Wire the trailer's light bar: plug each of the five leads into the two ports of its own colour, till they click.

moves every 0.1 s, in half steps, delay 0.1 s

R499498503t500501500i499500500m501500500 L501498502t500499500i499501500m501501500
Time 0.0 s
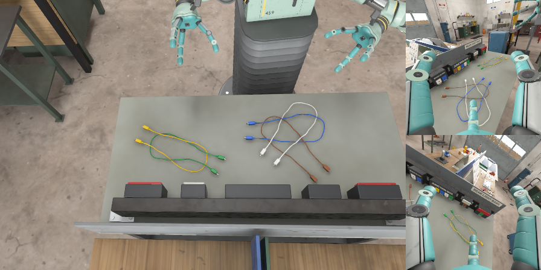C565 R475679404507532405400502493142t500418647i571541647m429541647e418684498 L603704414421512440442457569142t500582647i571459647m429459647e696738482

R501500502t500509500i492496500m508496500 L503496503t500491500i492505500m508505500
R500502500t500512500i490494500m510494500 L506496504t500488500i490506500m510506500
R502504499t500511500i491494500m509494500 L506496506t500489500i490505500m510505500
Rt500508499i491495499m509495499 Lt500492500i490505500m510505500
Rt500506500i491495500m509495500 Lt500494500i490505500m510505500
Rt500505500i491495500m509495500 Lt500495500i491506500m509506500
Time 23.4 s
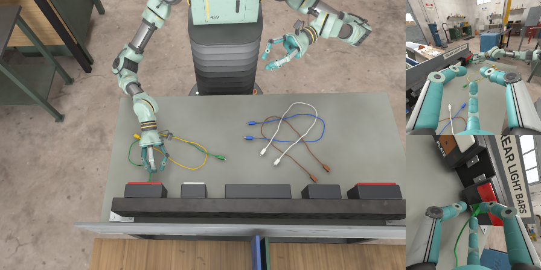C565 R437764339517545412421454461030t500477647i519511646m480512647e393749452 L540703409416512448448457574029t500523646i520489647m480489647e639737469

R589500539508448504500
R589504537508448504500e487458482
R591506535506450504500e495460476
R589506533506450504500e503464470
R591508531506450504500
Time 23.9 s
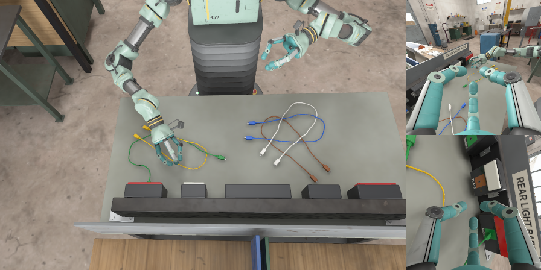C565 R455765347544550426441454434030t500477647i520512647m480512647e391742449 L540703409416512448448457574029t500523646i520489647m480489647e639737469

R591508531508448504500
R593510531508448504500
R591512531508448504500
R591518533506448504500
R587526533506448504500
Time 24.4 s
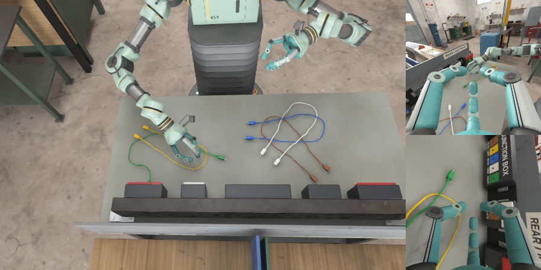C565 R474768353565555448470456415030t500477647i520512647m480512647e396738442 L540703409416512448448457574029t500523646i520489647m480489647e639737469

R579534530506452504500
R567540526506456504500
R551540520504464502500
R536536515504474502500
R520526513502484500500
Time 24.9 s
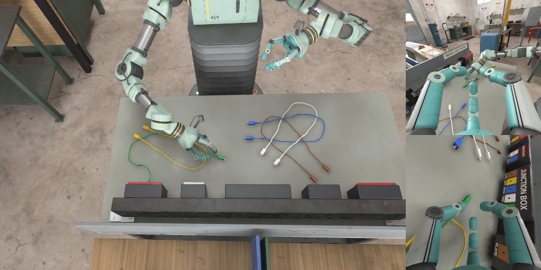C565 R488776358576558471496459409030t500477647i520512647m480512647e406742436 L540703409416512448448457574029t500523646i520489647m480489647e639737469

R510514508
hold
hold
hold
R508500498
R518506495500502502500
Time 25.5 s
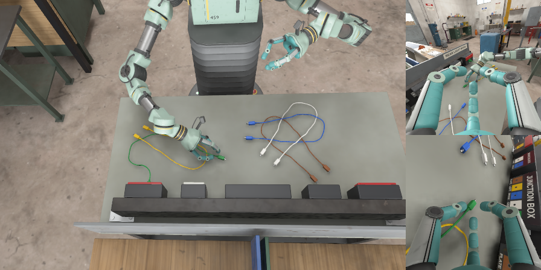C565 R489778359577558473499460409030t500477647i520512647m480512647e408743435 L540703409416512448448457574029t500523646i520489647m480489647e639737469

R526512491
R530518489
R526520491500502500500
R518522495t500505500i496498500m504497500
R510518498t500512500i490494500m511494500
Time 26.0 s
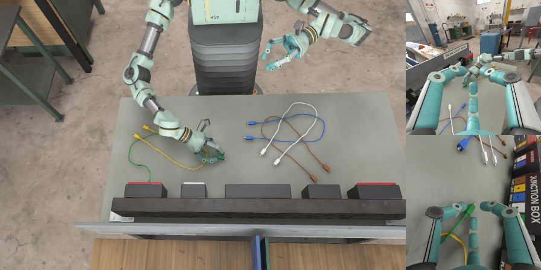C565 R494782356576559473499460408030t500477647i520512647m480512647e413744433 L540703409416512448448457574029t500523646i520489647m480489647e639737469

R502514500t500504499i495497498m505497498
R500508502t500503500i498498500m503498500
R498504502t500502500i499499500m502498499
Rt500506499i495497499m506496498
R498502502t500507497i491495496m510493495
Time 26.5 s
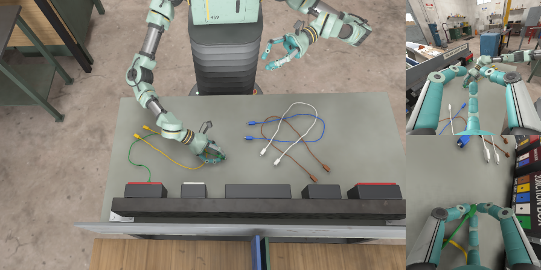C565 R495784356576559473498460408015t500485647i513508647m486509647e414746433 L540703409416512448448457574029t500523646i520489647m480489647e639737469

hold
Rt500506497i495497497
Rm507491496
hold
R500498502t500507497i497499498m509490494
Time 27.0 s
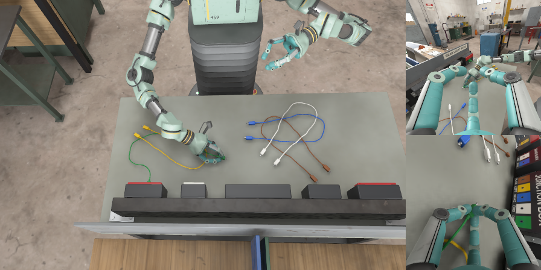C565 R495784356576559473498460408007t500487646i506503643m488510647e414746433 L540703409416512448448457574029t500523646i520489647m480489647e639737469

R500490500t500509496i495498497m511488492
R502480498500502500500
R504472498500510500500t500508497i497499499m509489494
R506466498498520500500t500507497i500500501m507490495
R506464498498532500500
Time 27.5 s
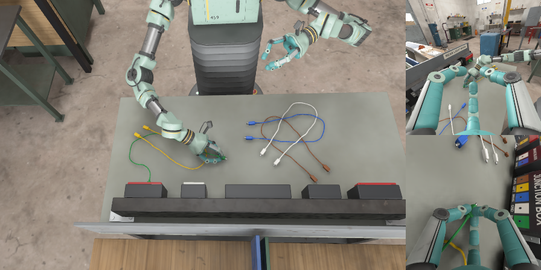C565 R496782355575559471496460408006t500487647i504503642m488509647e413744433 L540703409416512448448457574029t500523646i520489647m480489647e639737469

R508462496498540500500
R510460496496544498500
R514460494496546498500
R516460492496546496500
R518460489496548496500m507489495
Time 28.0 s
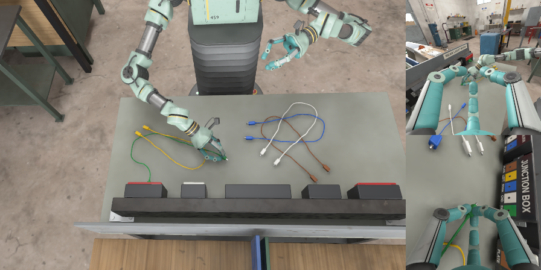C565 R497776354565559452474459413007t500487647i505503643m488509647e410742433 L540703409416512448448457574029t500523646i520489647m480489647e639737469

R520464485496548496500
R521468481496550498500
R523474479496550498500
R525480475496550498500
R525488473498548498500
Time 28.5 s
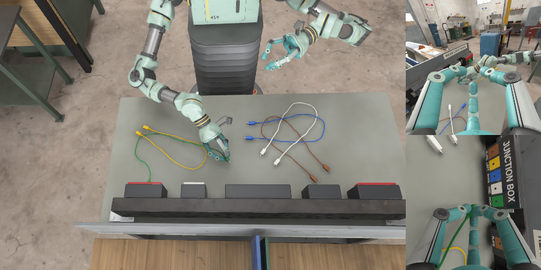C565 R501769349545557431444457429007t500487647i505503643m488508647e421749432 L540703409416512448448457574029t500523646i520489647m480489647e639737469

R525492471498548498500e591526485
R523496469496548498500e594522487
R519498469496550498500e598518489
R517500467496550498500i500501500m507489495e600512491
R513500466496548498500
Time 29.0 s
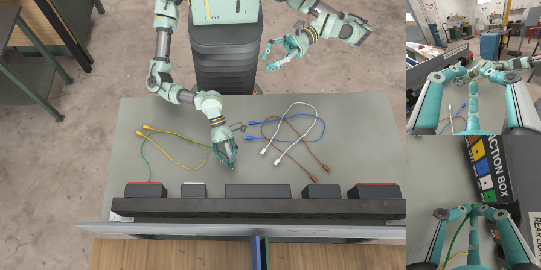C565 R505769343523555420426457449007t500487647i505503643m488508647e436753430 L540703409416512448448457574029t500523646i520489647m480489647e639737469

R511502468496544498500t500508496m508488494
R507502472498538498500i500499500m507490495
R503502476498526500500t500505498i503501501m505493497
R501502480498516500500
R498502486i502501501
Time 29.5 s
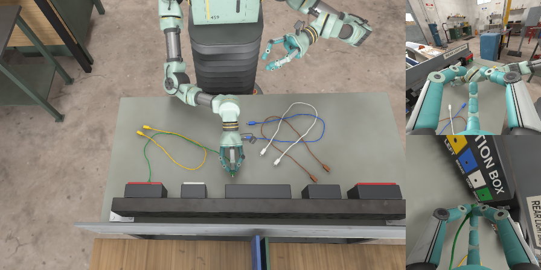C565 R507770336499553415413457474008t500486647i506504643m487509647e454753428 L541703409416512448448457574029t500523646i520489647m480489647e639737469

R498500490
hold
R498496500500500500500
hold
hold
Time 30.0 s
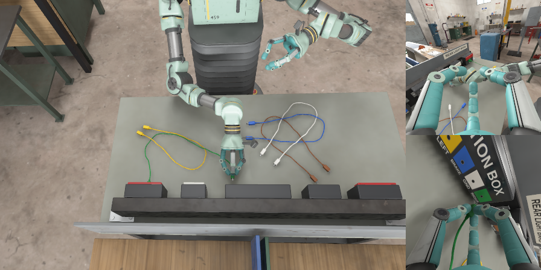C565 R507770334497553415413457476009t500486647i507505644m487509647e455753428 L540703409416512448448457574029t500523646i520489647m480489647e639737469

hold
R498496490504502500500
R497496478508502498500
R497494468512504498500
R495496468512504498500
R495494472
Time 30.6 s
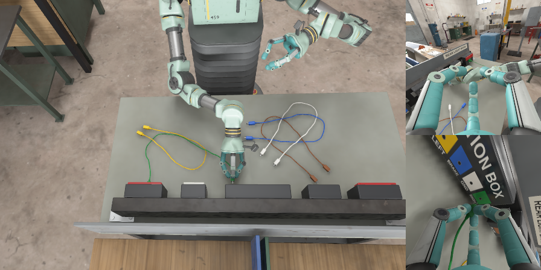C565 R507770330496557418412458476009t500486647i507504644m487509647e458750426 L540703409416512448448457574029t500523646i520489647m480489647e639737469

R495496478
R497496480502500500500
R495496480500500500500
R496498486490500500500e500490494
R496498494480500501500t500506497i499499499m506492496
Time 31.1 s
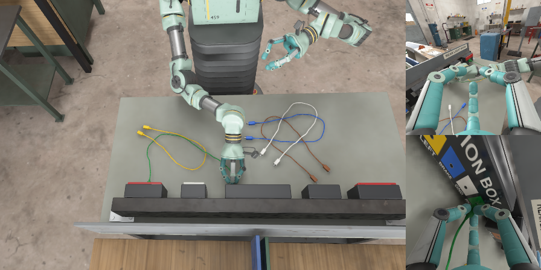C565 R506770325495559419412459475009t500486647i507504644m487508647e461745424 L540703409416512448448457574029t500523646i520489647m480489647e639737469

Rm506493496
R496498500488500500500m507493495
Rt500507497i498499499m508492495
Rt500508496i497498498m509491494
Ri496498498m510490494
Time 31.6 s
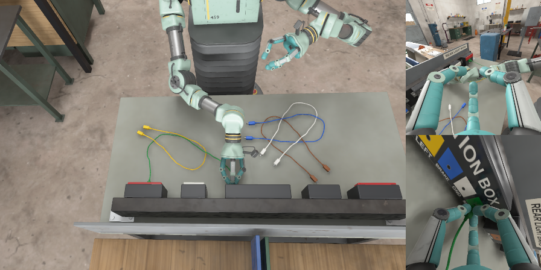C565 R506770325495552415412457479007t500487646i505503642m487508647e459746424 L540703409416512448448457574029t500523646i520489647m480489647e639737469

Rt500509496i496498498m512490493
R496498498496500500500t500515492i491495494m519486488
R496500496492500500500t500520488i486492489m525482481
R496500494488500500500t500521488m525482481
R494502490486500502500
R494502488486500502500
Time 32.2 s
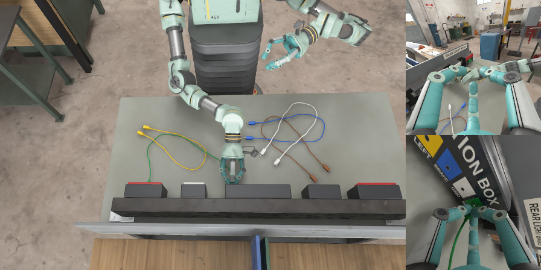C565 R506770324495548412412456481003t500488646i501501640m488508646e459748425 L540703409416512448448457574029t500523646i520489647m480489647e639737469

R494502488488500500500
R494500488490500500500
hold
hold
hold
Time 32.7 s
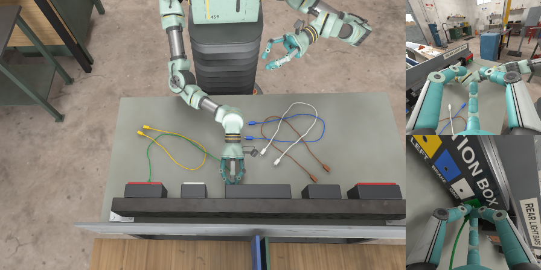C565 R506770324495543410412455483003t500488646i501501640m488508646e458749426 L540703409416512448448457574029t500523646i520489647m480489647e638737469

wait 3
R492500488t500521488i487492490m526480480
Rt500522486i486491488m527479478
R492500486t500523486i485491488m529482478
R492500484
hold
R492500490
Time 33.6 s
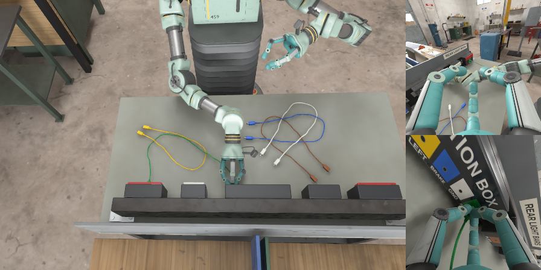C565 R506770323495543410412455483002t500488646i501501640m489508646e459748425 L541703409416512448448457574029t500523646i520489647m480489647e638737469

hold
hold
hold
R494500496t500520488i488492490m526483481
R496500502t500516491i492495494m521486485
R498500504t500513493i495497497m518488489
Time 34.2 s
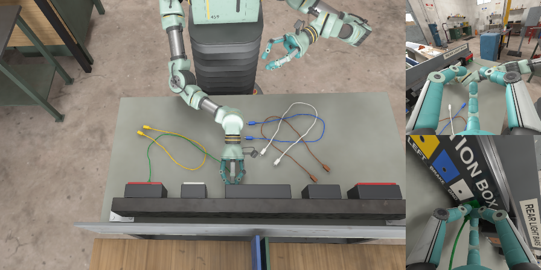C565 R506770323495543410412455483003t500488646i501501640m489509646e459748425 L541703409416512448448457574029t500523646i520489647m480489647e638737469

R500500506t500511495i497498499m515489491
R500500506t500510496i499499500m513490493
Rt500509496i500499500m511490493
Rt500508497m510490494
Rt500507496i500499500
